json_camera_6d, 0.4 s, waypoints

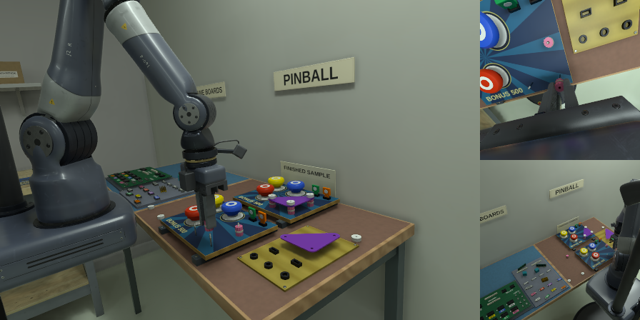R -68 127 603, 8 97 21, 58 12 -81, 16. Base. Camera 312, -9 -97 -21
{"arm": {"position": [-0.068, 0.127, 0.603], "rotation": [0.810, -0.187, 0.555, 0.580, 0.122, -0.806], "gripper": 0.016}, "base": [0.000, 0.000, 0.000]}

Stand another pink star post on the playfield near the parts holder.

{"arm": {"position": [-0.068, 0.128, 0.605], "rotation": [0.810, -0.186, 0.556, 0.580, 0.121, -0.806], "gripper": 0.000}, "base": [0.000, 0.000, 0.000]}
